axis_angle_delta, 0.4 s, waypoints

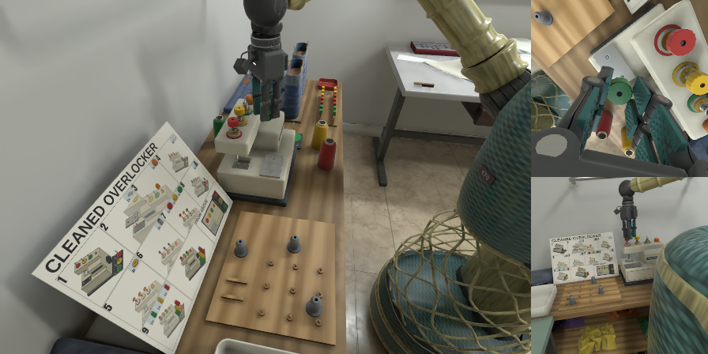R 780 -57 276, -1 0 -100, 50 -86 -1, 27. Base. Camera 750 582 617, 4 -75 -66, -100 -5 0

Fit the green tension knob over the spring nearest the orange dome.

position: 4.5 -8.9 0.1; rotation: 0.00 -0.01 1.00 20.8; gripper: 2.2
